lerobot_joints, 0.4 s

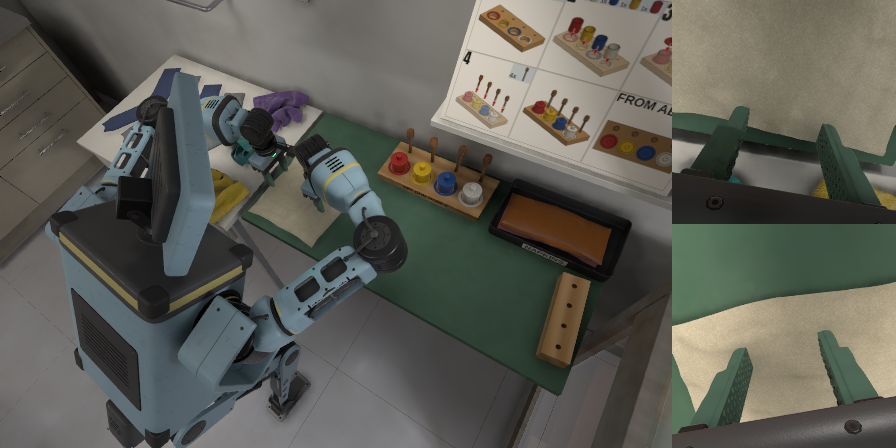R joints 137 29 -97 102 100 -87 159, 507 -109 866, 0 -1 -100, -100 -5 0, 54. L joints 131 25 -90 100 97 -93 -13, 501 79 865, -2 0 -100, -100 -4 2, 55. Torso joints 289. Base. Camera 93 -624 1813, 33 40 -85, 59 -79 -15
{"right_j1.pos": 136.8, "right_j2.pos": 29.2, "right_j3.pos": -97.3, "right_j4.pos": 101.7, "right_j5.pos": 100.2, "right_j6.pos": -87.2, "right_j7.pos": 158.7, "right_grip.pos": 49, "left_j1.pos": 130.7, "left_j2.pos": 25.2, "left_j3.pos": -89.6, "left_j4.pos": 99.8, "left_j5.pos": 96.9, "left_j6.pos": -92.5, "left_j7.pos": -12.7, "left_grip.pos": 50, "t1.pos": 289.4, "forward.pos": 0.0, "left.pos": 0.0, "turn_left.pos": 0.0}

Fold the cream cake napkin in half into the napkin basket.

{"right_j1.pos": 135.3, "right_j2.pos": 29.3, "right_j3.pos": -100.0, "right_j4.pos": 102.6, "right_j5.pos": 98.1, "right_j6.pos": -83.9, "right_j7.pos": 159.2, "right_grip.pos": 49, "left_j1.pos": 129.4, "left_j2.pos": 25.3, "left_j3.pos": -92.5, "left_j4.pos": 100.4, "left_j5.pos": 95.1, "left_j6.pos": -89.2, "left_j7.pos": -12.5, "left_grip.pos": 50, "t1.pos": 287.5, "forward.pos": 0.1, "left.pos": -0.1, "turn_left.pos": 0.0}
